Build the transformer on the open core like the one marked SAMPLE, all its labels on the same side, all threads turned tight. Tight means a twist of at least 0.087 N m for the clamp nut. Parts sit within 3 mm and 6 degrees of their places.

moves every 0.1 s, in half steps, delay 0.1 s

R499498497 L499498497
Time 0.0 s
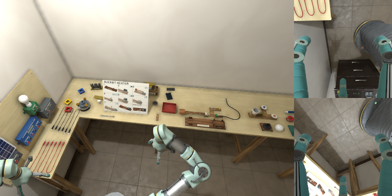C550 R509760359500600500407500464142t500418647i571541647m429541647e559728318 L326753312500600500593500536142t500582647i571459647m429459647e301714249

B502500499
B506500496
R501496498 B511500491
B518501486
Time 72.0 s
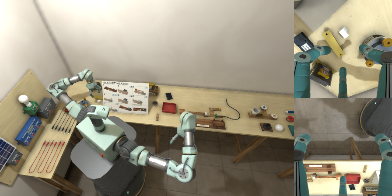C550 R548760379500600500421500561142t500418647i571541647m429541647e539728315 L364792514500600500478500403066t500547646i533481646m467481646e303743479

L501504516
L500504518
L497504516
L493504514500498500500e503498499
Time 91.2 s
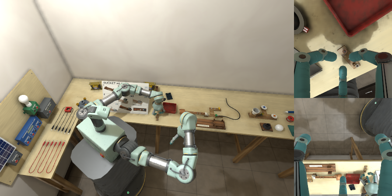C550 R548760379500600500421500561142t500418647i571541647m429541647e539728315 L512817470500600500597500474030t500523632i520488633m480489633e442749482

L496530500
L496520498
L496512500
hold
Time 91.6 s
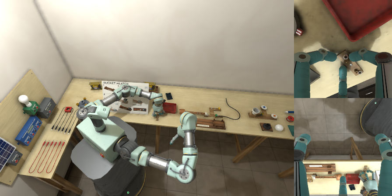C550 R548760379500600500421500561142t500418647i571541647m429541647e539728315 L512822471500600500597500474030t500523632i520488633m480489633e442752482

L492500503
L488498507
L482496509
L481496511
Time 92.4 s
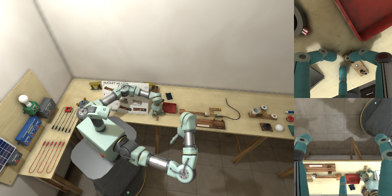C550 R548760379500600500421500561142t500418647i571541647m429541647e539728315 L509822473500600500597500474030t500523632i520488633m480489633e440753485

L501468498
L506462496
L509462495
L510468494
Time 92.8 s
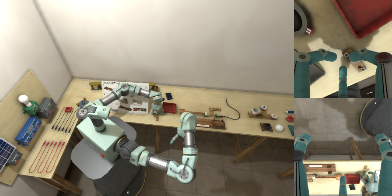C550 R548760379500600500421500561142t500418647i571541647m429541647e539728315 L510818473500600500597500474030t500523632i520488633m480489633e440750485

L506480496
L504488497
hold
hold
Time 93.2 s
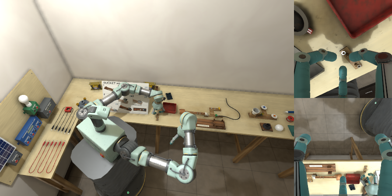C550 R548760379500600500421500561142t500418647i571541647m429541647e539728315 L511815472500600500597500474030t500523632i520488633m480489633e442748483

hold
L496508500t500496500i497502500m503502500
L497520501500498500500t500498500i497502499m503502499
L497530501t500497500i497502500m503502500
L498532499t500499499i497502498m502502498
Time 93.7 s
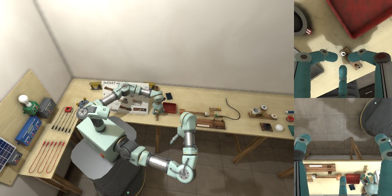C550 R548760379500600500421500561142t500418647i571541647m429541647e539728315 L511817472500600500597500475024t500520632i518490632m483490632e442749483

L498528499t500496498i494503497m505503497
L496520498t500500499i499501500m501501500
L497512501499500497500t500498499i497502498m504502498
Lt500501502i503498502m498498502
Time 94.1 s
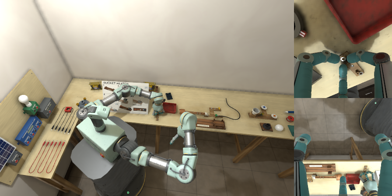C550 R548760379500600500421500561142t500418647i571541647m429541647e539728315 L512821472500600500597500475018t500518631i514492631m486492631e442752482

hold
L496498498500500500500i503498502m497498502
L496496498
hold
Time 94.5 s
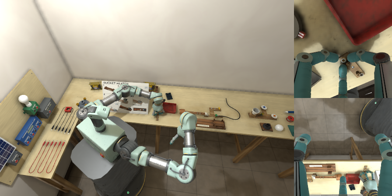C550 R548760379500600500421500561142t500418647i571541647m429541647e539728315 L512822472501600500597499475021t500519633i516490632m484491632e442753483

Lt500494500i496503500m504502500
hold
Lm504503500
Lt500495500i496502500m504503500
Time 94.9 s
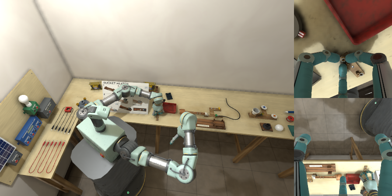C550 R548760379500600500421500561142t500418647i571541647m429541647e539728315 L512822472500600500597500475014t500514633i513492633m487492632e442752483

Lt500496500i496502500m504503500
Lt500496500i496502500m504502500
Lt500495500i496502500m504502500
Lt500495500i496502500m504502500
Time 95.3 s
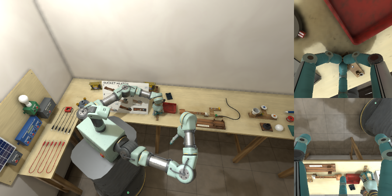C550 R548760379500600500421500561142t500418647i571541647m429541647e539728315 L512822472500600500597500475005t500509633i510495633m491495633e442752483

Lt500499498i498501498m502501498
Lt500497496i495503495m505503495
Lm505504495
Lm505503496
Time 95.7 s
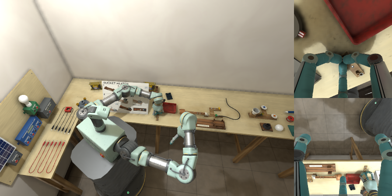C550 R548760379500600500421500561142t500418647i571541647m429541647e539728315 L512822472500600500597500475004t500509633i510495633m491494633e442752483

Lt500497498
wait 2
L496492498
L496484498
L496476498
L497468501
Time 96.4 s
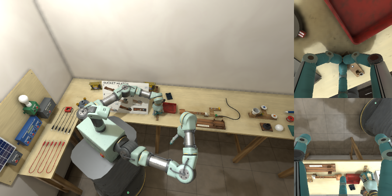C550 R548760379500600500421500561142t500418647i571541647m429541647e539728315 L512821472500600500597500475004t500509633i510495633m491495633e442752483

L497458501
L497444501
L496422500e499460497
L492400498500496500500
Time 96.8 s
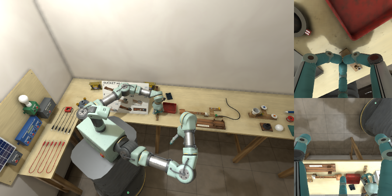C550 R548760379500600500421500561142t500418647i571541647m429541647e539728315 L512816472500600500597500475004t500509633i510495633m491495633e442748483

L479372497500486500500
L464352496500472500500
L438340495500450500500
L416338496500428500500
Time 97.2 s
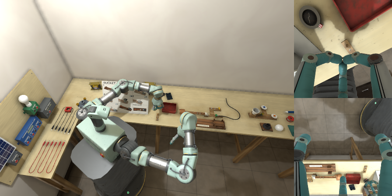C550 R548760379500600500421500561142t500418647i571541647m429541647e539728315 L510798472500600500598500481004t500509633i510495633m491495633e439738484

L394344494500408500500
L378352496498396499500
L365364500497388501500e398430543
L354376509497382501500e388444545
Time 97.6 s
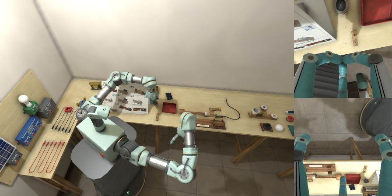C550 R548760379500600500421500561142t500418647i571541647m429541647e539728315 L496773471501600500597499524004t500509633i510495633m491495633e427722490

L344394522499378502500e379458547
L336410533499376502500
L329426543499376502500
L325440552497378501500
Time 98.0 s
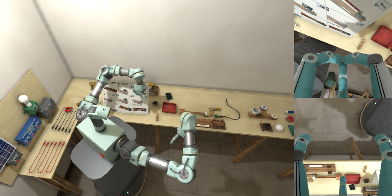C550 R548760379500600500421500561142t500418647i571541647m429541647e539728315 L472755474501600500562499578004t500509633i510495633m491495633e408714498

L324452559497380501500
L323464565497380501500
L324472568499382502500
L323480571499382502500
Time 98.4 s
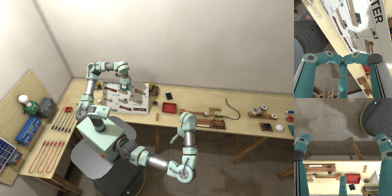C550 R548760379500600500421500561142t500418647i571541647m429541647e539728315 L445747483501600500501500600004t500509633i510495633m491495633e382712504

L324486574499384502500
L323490576499386502500e325510468
L326496579499386502500e332510454
L327500580499386502500e339510442
